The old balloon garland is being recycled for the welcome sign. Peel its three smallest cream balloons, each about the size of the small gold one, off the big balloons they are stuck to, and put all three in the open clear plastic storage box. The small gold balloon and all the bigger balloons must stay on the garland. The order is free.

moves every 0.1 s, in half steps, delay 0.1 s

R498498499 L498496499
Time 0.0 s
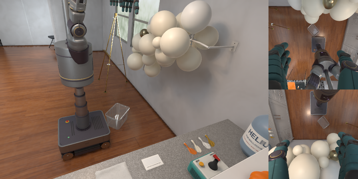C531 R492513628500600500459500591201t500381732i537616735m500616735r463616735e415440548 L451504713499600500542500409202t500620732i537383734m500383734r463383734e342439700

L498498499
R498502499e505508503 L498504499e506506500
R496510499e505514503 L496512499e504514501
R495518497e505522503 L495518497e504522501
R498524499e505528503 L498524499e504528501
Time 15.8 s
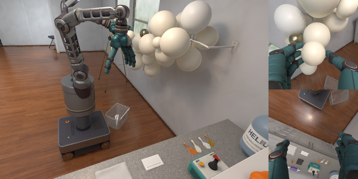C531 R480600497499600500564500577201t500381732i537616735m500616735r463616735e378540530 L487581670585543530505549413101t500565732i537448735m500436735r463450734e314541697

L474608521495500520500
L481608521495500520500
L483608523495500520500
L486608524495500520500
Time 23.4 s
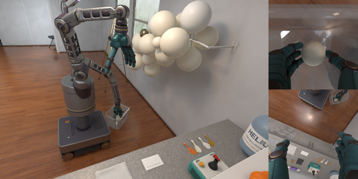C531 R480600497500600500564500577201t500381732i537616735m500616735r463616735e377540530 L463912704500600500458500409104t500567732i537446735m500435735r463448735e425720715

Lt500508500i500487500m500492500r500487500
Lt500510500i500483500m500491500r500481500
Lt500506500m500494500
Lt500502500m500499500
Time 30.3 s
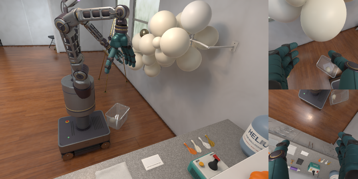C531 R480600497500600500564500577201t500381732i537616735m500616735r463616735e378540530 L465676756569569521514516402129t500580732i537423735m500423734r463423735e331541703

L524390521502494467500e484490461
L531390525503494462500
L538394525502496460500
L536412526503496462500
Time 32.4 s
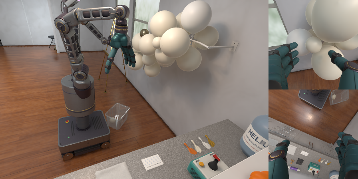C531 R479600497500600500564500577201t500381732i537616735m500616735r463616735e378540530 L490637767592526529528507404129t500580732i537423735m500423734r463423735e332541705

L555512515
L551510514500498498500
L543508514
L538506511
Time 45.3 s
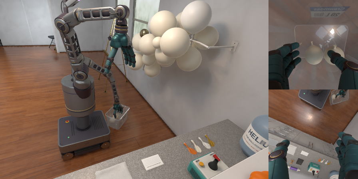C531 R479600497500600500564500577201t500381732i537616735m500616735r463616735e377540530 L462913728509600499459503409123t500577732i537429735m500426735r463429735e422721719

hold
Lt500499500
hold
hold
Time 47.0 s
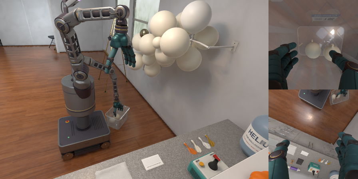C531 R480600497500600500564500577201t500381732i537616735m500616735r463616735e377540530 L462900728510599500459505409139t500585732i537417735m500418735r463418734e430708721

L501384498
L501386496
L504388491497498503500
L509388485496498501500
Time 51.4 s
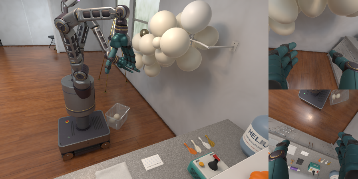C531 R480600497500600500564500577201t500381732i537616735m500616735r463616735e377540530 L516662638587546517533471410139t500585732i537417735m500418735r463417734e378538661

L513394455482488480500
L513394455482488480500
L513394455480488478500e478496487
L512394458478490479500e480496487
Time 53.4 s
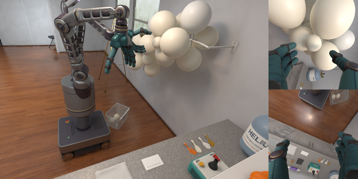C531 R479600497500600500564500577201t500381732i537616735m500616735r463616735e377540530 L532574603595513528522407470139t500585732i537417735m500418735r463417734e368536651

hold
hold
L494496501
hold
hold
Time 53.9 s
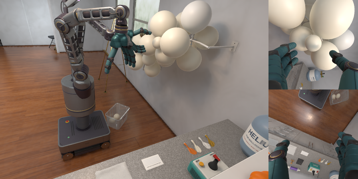C531 R480600497500600500564500577201t500381732i537616735m500616735r463616735e377540530 L532574603595513528521407469139t500585732i537417735m500418735r463417734e367536651

L495496503
hold
hold
L505498505
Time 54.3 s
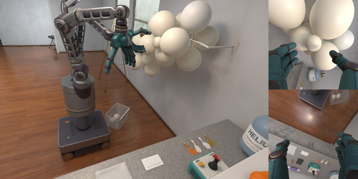C531 R480600497500600500564500577201t500381732i537616735m500616735r463616735e377540530 L531574603595513528521407469139t500585732i537417735m500418735r463417734e367536651

L515498509
L528500513
L537500517
L547502523
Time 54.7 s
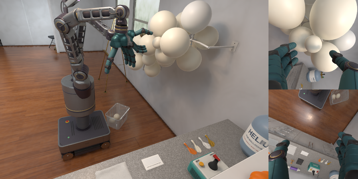C531 R479600497500600500564500577201t500381732i537616735m500616735r463616735e377540530 L536575605595513528522407469139t500585732i537417735m500418735r463417734e369536651

L552502524
L553504521
L549502521
L543500516
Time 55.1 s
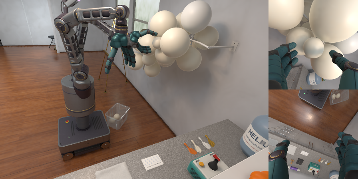C531 R480600497500600500564500577201t500381732i537616735m500616735r463616735e377540530 L548576609595513528522407470139t500585732i537417735m500418735r463417734e376538649

L536500513
L532500512
L526502512t500493500i500502500m500503500r500504500
L521498511t500490500i500504500m500505500r500506500
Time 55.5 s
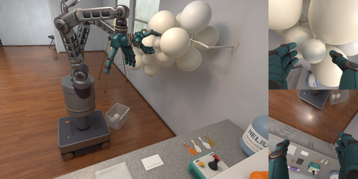C531 R479600497500600500564500577201t500381732i537616735m500616735r463616735e377540530 L556578612595513528522407470139t500585732i537417735m500418735r463417734e382541647

L517496508t500493500i500504500e512506491
L512498505502502500500t500498500i500504500m500505500r500506500
L505498503t500501500i500505500m500505500r500506500
L500496502m500505500r500506500
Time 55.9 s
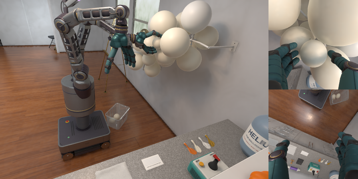C531 R479600497500600500564500577201t500381732i537616735m500616735r463616735e377540530 L561578613595513528521407469126t500578732i537421735m500423735r463424734e385542646

Lt500499500i500505500m500505500r500506500
Lt500497500i500505500m500505500r500505500
Lt500496500i500505500m500505500r500505500
Lt500496500i500505500m500505500r500505500
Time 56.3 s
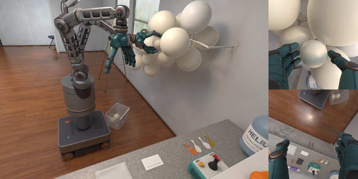C531 R479600497500600500564500577201t500381732i537616735m500616735r463616735e377540530 L561578613595513527521407469120t500577732i537427735m500429735r463431734e385542646

Lt500496500i500505500m500505500r500505500
L494496501t500496500i500505500m500501500r500505500
Lt500496500i500505500m500499500r500505500
Lt500501500i500505500r500505500
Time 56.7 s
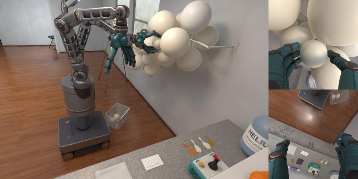C531 R480600497500600500564500577201t500381732i537616735m500616735r463616735e377540530 L561578613595513527521407469114t500574732i537433735m500432735r463437734e385542647

Lt500501500i500505500r500505500
Li500505500r500505500
L496498501i500505500r500505500
L494498500i500505500r500505500
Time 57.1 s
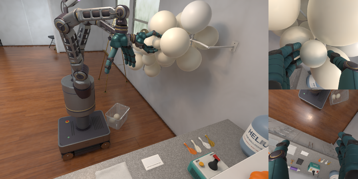C531 R480600497500600500564500577201t500381732i537616735m500616735r463616735e377540530 L561578613595513527521407469115t500574732i537439735m500430735r463442734e385542647

Li500505500r500499500
Li500505500r500499500
Li500505500
Lt500497500i500501500m500501500r500502500
Lt500496500m500502500r500503500
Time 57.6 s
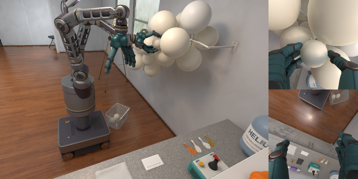C531 R480600497500600500564500577201t500381732i537616735m500616735r463616735e377540530 L560578613595513527521407469116t500575732i537443735m500431735r463444734e385542646

Lt500494500
Li500502499m500502500
L494496501t500494500i500504499m500503500r500503500
L490496501r500504500
L485494498
L478494495i500504500
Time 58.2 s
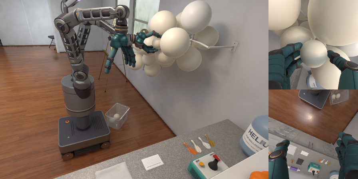C531 R480600497500600500564500577201t500381732i537616735m500616735r463616735e377540530 L560578613595512527521407469112t500573732i537443734m500433735r463444735e384541647

L471494493
L461490492
L450488490
L439492489498500500500
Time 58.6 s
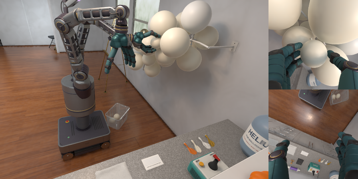C531 R480600497500600500564500577201t500381732i537616735m500616735r463616735e377540530 L555578611596512527521407468111t500573732i537444735m500433735r463445735e381540648

L432498486497500503500
L430512491493498506500
L434530499490498509500
L444554506488498511500
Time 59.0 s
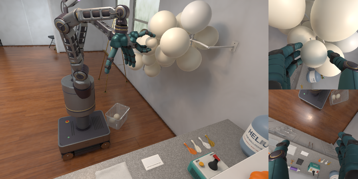C531 R479600497499600500564500577201t500381732i537616735m500616735r463616735e377540530 L541578608596514526522407471111t500573732i537444735m500433735r463445735e373537652

L453572516485498514500
L465590524482498517500e489496513
L472598528482498519500
L476602529483500521500
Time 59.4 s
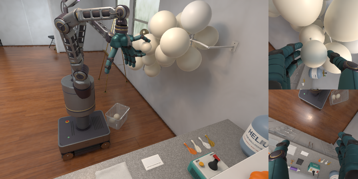C531 R480600497499600500564500577201t500381732i537616735m500616735r463616735e378540530 L532593611594525524529406481111t500573732i537444735m500433735r463445735e368536657

L477604531483500523500
L477602533485498522500
L479602532487498522500
L479602532487498522500
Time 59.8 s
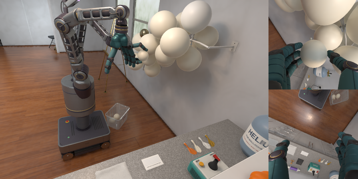C531 R479600497500600500564500577201t500381732i537616735m500616735r463616735e377540530 L527616616590540521542410492111t500573732i537444735m500433735r463445735e369536660

L482602534487500522500
L480602534489500521500
L480602536491498521500e523508502
L480602534491498521500e527508499
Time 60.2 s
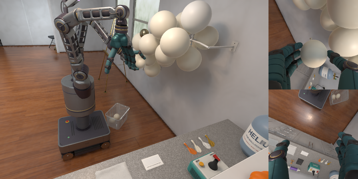C531 R479600497500600500564500577201t500381732i537616735m500616735r463616735e377540530 L524639623583553517554416500111t500573732i537444735m500433735r463445735e372537663

L480602536491500521500e532508502
L479600538490500519500
L477602541490498519500
L479602538493500520500
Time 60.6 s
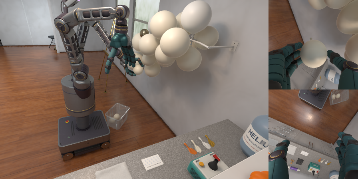C531 R480600497500600500564500577201t500381732i537616735m500616735r463616735e377540530 L519665631574566514566425507111t500573732i537444735m500433735r463445735e380539664

L479602538493500520500
L479598538492498518500
L476600541492498517500
L476600541494498516500
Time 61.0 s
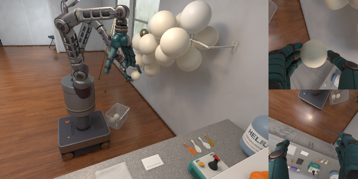C531 R480600497500600500564500577201t500381732i537616735m500616735r463616735e377540530 L516684638565575511574434511111t500573732i537444735m500433735r463445735e387542665

L476600541494498516500
L476598541494498516500e558530502
L474600544492498517500e560534507
L474600544492496517500
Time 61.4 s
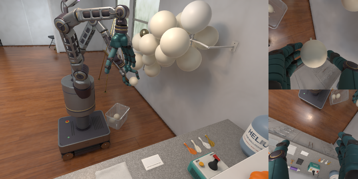C531 R480600497500600500564500577201t500381732i537616735m500616735r463616735e377540530 L511706646557582509581443515111t500573732i537444735m500433735r463445735e399547666

L472600544493496514500
L472598544493496514500
L472598544493494512500
L472596544493494512500
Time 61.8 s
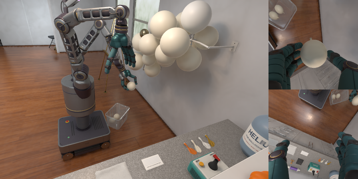C531 R480600497500600500564500577201t500381732i537616735m500616735r463616735e377540530 L506729655547588507586453520111t500573732i537444735m500433735r463445735e412556671

L470596545493494512500
L472596544493492512500
L473596546492492510500
L471596547492490510500
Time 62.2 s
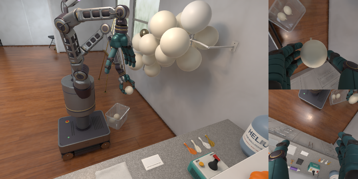C531 R479600497500600500564500577201t500381732i537616735m500616735r463616735e377540530 L500750664538592505588462527111t500573732i537444735m500433735r463445735e425569682

L469594549492488508500e543578571
L469594549492488508500
L467594548492488508500
L467594548491484506500
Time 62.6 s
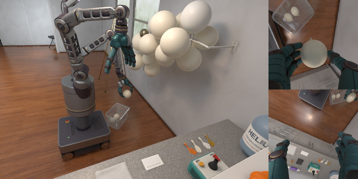C531 R480600497500600500564500577201t500381732i537616735m500616735r463616735e377540530 L494771674531595503588470536111t500573732i537444735m500433735r463445735e434585696

L469594549491482506500
L469596547491482506500
L467596550493482506500e512598569
L465594548493478504500e504600571
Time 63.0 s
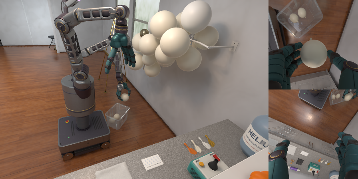C531 R479600497500600500564500577201t500381732i537616735m500616735r463616735e377540530 L487792683525597501585478548111t500573732i537444735m500433735r463445735e439604711

L467594548493476504500
L466594546493476504500
L466596546492474502500
L468596545492470502500
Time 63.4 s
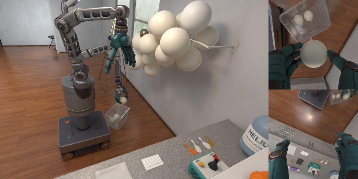C531 R479600497500600500564500577201t500381732i537616735m500616735r463616735e377540530 L480814693520598500576484563111t500573732i537444735m500433735r463445735e440624724

L470598545492468502500
L471598540494468501500e471610555
Re502500500 L473596538494468500500e463610555
L477586531493470498500e452604556
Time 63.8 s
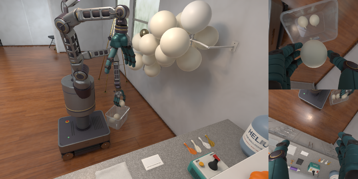C531 R479600497500600500564500577201t500381732i537616735m500616735r463616735e377540530 L474835702517599499560490579111t500573732i537444735m500433735r463445735e436646736

L478574526494472500500e444602556
L488548518498480499500e451576544
L493532512498488499500e469550524
L497514505499494496500e483528513
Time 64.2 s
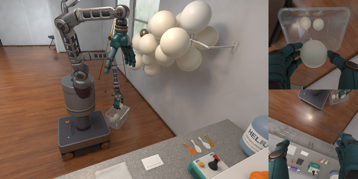C531 R479600497500600500564500577201t500381732i537616735m500616735r463616735e377540530 L470852707516599499543494590111t500573732i537444735m500433735r463445735e427665745

Le491514506
R496496501
hold
hold
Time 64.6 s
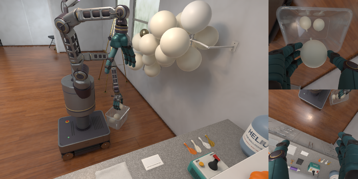C531 R479600497500600500564500577201t500381732i537616735m500616735r463616735e377540530 L470854707517598499541494591111t500573732i537444735m500433735r463445735e425668747

hold
hold
L502498500
hold
hold
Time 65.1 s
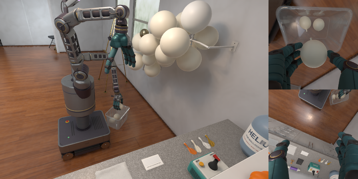C531 R479600497500600500564500577201t500381732i537616735m500616735r463616735e377540530 L470854707518598499541494591111t500573732i537444735m500433735r463445735e424668747

hold
L497506497
L498518492
L497538486
L497552482500500500500
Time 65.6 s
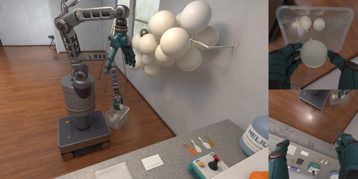C531 R479600497500600500564500577201t500381732i537616735m500616735r463616735e377540530 L470856707517598498541494591111t500573732i537444735m500433735r463445735e425670746

L495568479
L495578481
L496584485e496586470
L497586488
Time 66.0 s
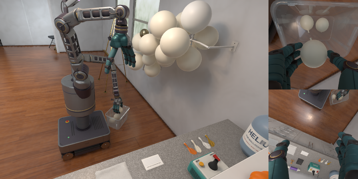C531 R479600497500600500564500577201t500381732i537616735m500616735r463616735e377540530 L469873702516599498541495591111t500573732i537444735m500433735r463445735e426688739

L499586494
L498588499
L498586500
L498582499e491578451
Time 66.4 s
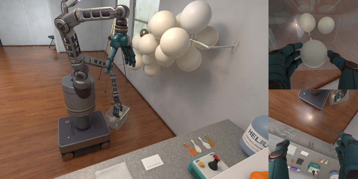C531 R479600497500600500564500577201t500381732i537616735m500616735r463616735e377540530 L469890701516599498541495591111t500573732i537444735m500433735r463445735e425701733

L498572500e493570450
L498564500e490564453
L498552500e491552457
L498538499e493542465
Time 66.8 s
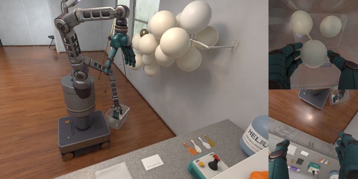C531 R479600497500600500564500577201t500381732i537616735m500616735r463616735e377540530 L469908701517599497541495591111t500573732i537444735m500433735r463445735e425717719

L498524500e494528475
L500514500t500496500i500502500e494520485
Lt500499500i500501500m500501500r500501500e496512493
Lt500501500i500499500m500499500r500499500
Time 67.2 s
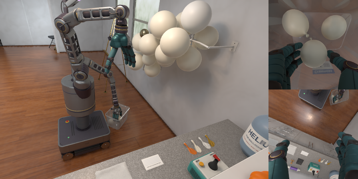C531 R479600497500600500564500577201t500381732i537616735m500616735r463616735e377541530 L469913701517598498541495591111t500573732i537444735m500433735r463445735e424721716

Lt500502500i500499500m500498500r500498500
L498498500t500502500i500498500m500497500r500498500
Lt500503500i500497500m500497500r500497500
Lt500506500i500492500m500494500r500493500
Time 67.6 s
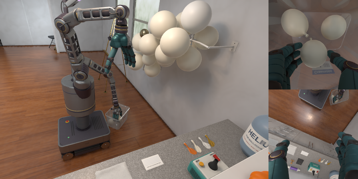C531 R479600497500600500564500577201t500381732i537616735m500616735r463616735e377540530 L469913701517598498541494591115t500575732i537442735m500431735r463443735e424721716

Lt500510500i500482500m500490500r500483500
Lt500507500i500483500m500493500r500482500
Lt500503500m500497500
Lt500498500
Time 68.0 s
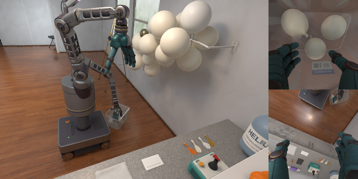C531 R479600497500600500564500577201t500381732i537616735m500616735r463616735e377540530 L469913701517598498541494591131t500583732i537425735m500423735r463426735e424721716

Lt500497500
hold
hold
hold
